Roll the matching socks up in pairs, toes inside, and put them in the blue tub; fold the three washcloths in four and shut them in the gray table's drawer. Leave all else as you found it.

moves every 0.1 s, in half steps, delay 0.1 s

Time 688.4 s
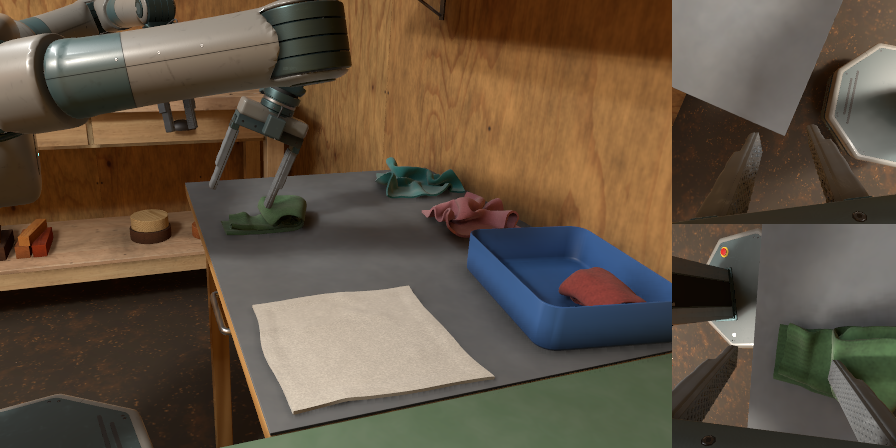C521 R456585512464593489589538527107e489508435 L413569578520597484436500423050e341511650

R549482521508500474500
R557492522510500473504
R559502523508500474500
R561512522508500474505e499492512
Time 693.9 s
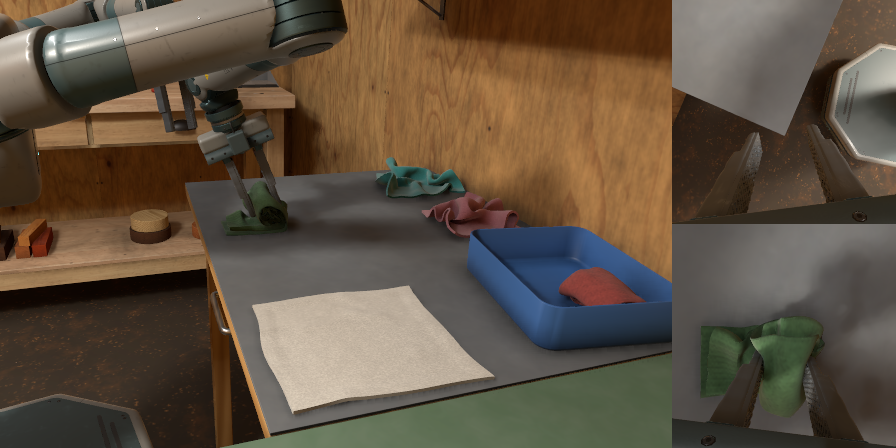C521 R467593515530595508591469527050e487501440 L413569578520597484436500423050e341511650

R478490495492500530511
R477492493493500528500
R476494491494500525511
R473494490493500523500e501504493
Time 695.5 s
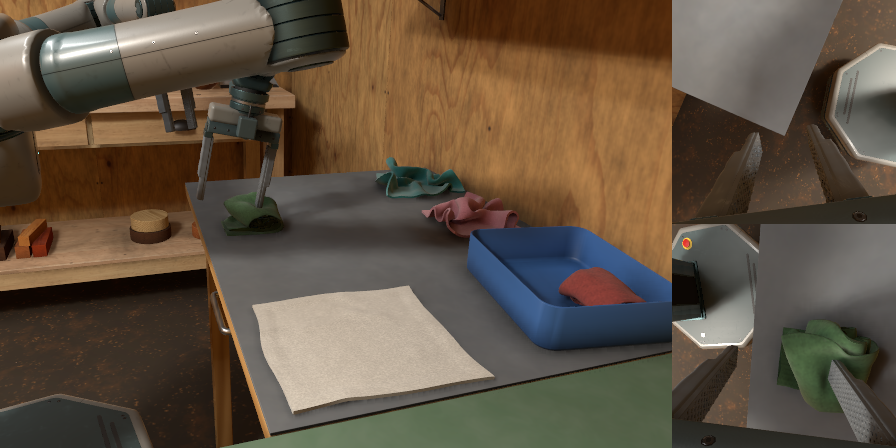C521 R451589510480598494594521528100e488505434 L413569578520597484436500423050e341511650

hold
hold
R497500499
R497502499
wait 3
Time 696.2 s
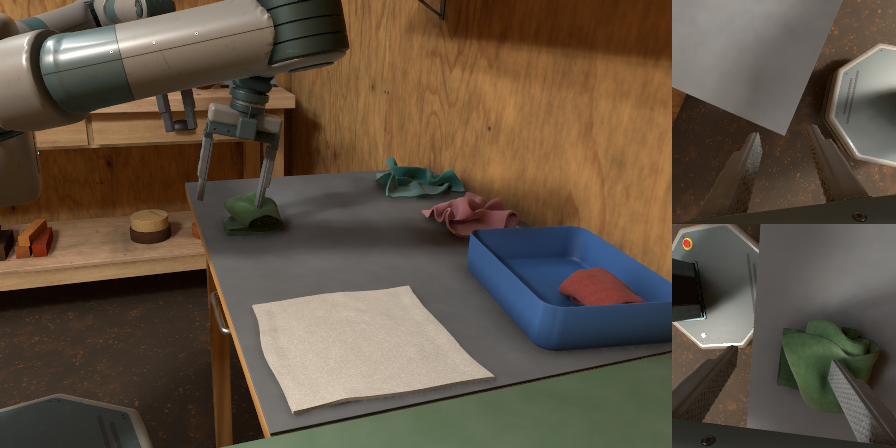C521 R451589510480598494594521528100e488506434 L413569578520597484436500423050e341511650

hold
R485498492497500508500
R474498486494500516500
R463498482495500518500
R461498483496500515500e502510499
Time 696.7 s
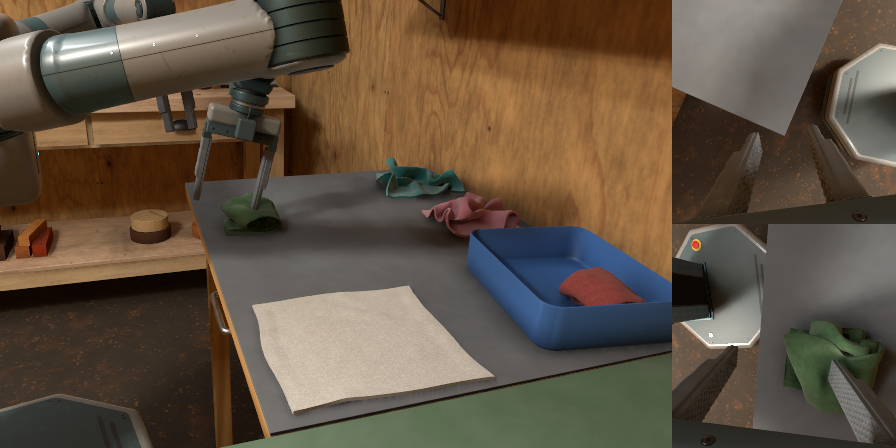C521 R448589509474596492592527528100e489507434 L413569578520597484436500423050e341511650

R459498484497500512500e500502500
R460496485496500511500e501502502
R469496490497500508500
hold
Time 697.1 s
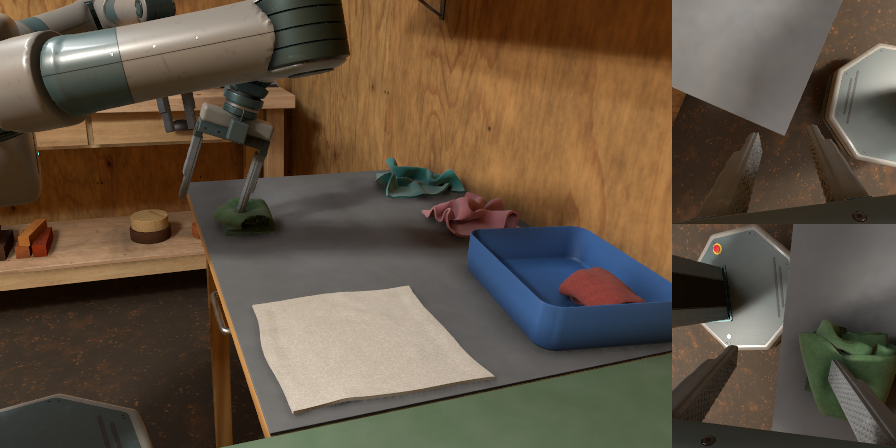C521 R442589507468594490590533527100e489507434 L413569578520597484436500423050e341511650

hold
hold
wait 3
R501484497501500497500
R504470498502500495507
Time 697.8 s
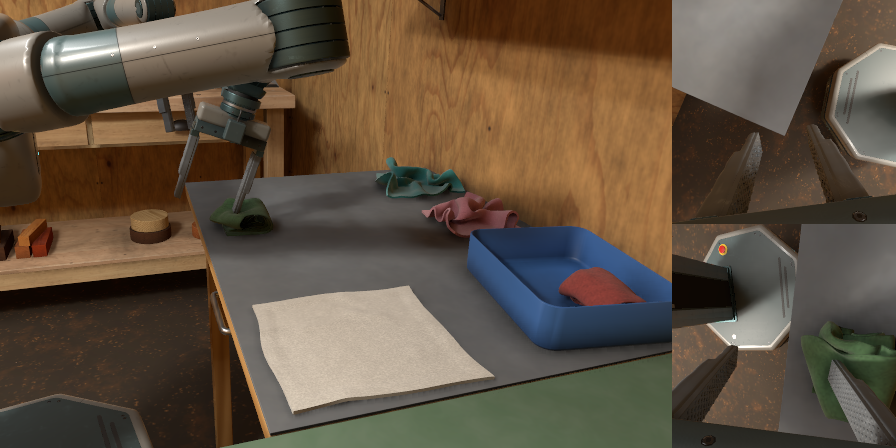C521 R441589506467594490590534527100e489507434 L413569578520597484436500423050e341511650

R511462499503500488500
R521464503505500482508
R536472507507500477500
R547478511508500474506
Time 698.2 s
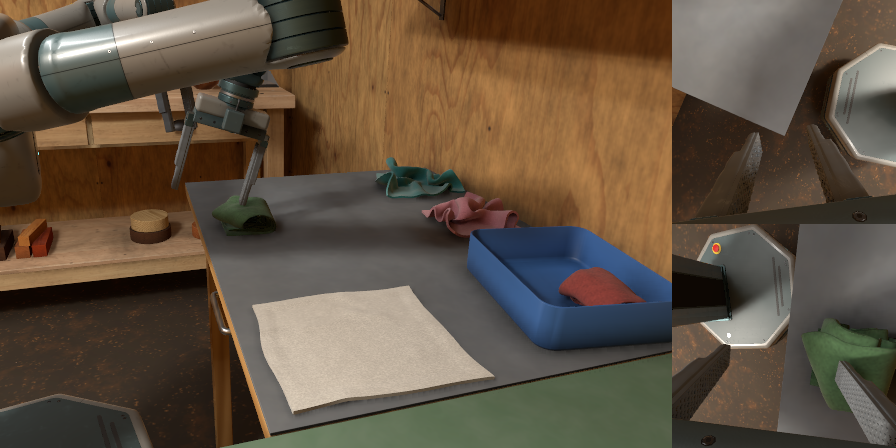C521 R443584507474596492592527528115e487502433 L413569578520597484436500423050e341511650

R553492511509500472500
R555506510509500472506
R555524510509500472500e498494501
R552536511509500472500
